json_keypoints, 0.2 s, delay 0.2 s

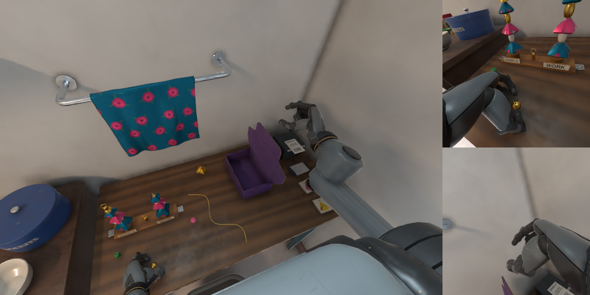R 483 -381 1132, 85 32 -43, 50 -75 43, 19, tips 17 22 123, 26 71 125, 6 44 75, -13 41 67. L 292 158 778, 22 -36 -91, -71 -69 10, 18, tips 18 -22 107, 26 -70 108, 6 -44 75, -13 -40 67. Base. Camera 124 -27 1492, 62 -22 -75, -33 -94 0
{"right": {"points": [381.7, -419.3, 1183.5, 473.4, -366.4, 1123.6, 493.0, -395.7, 1140.5], "thumb": [16.5, 21.7, 123.4], "index": [25.7, 71.0, 125.0], "middle": [5.6, 43.7, 74.9], "ring": [-13.1, 40.6, 66.7]}, "left": {"points": [266.0, 200.7, 887.1, 278.8, 144.7, 780.1, 306.0, 171.0, 776.3], "thumb": [17.5, -22.4, 107.2], "index": [26.1, -70.0, 108.0], "middle": [5.6, -43.8, 74.8], "ring": [-13.1, -40.1, 66.8]}, "base": [0.0, 0.0, 0.000]}

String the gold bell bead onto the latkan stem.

{"right": {"points": [382.0, -419.0, 1183.7, 473.6, -366.1, 1123.7, 493.3, -395.5, 1140.7], "thumb": [16.6, 21.8, 123.4], "index": [25.8, 70.7, 125.0], "middle": [5.6, 43.8, 74.4], "ring": [-13.2, 40.8, 66.2]}, "left": {"points": [263.6, 200.4, 887.5, 278.1, 146.5, 780.1, 300.4, 168.1, 776.8], "thumb": [17.5, -27.3, 107.2], "index": [26.0, -64.8, 108.8], "middle": [5.6, -43.8, 74.9], "ring": [-13.1, -39.9, 66.1]}}
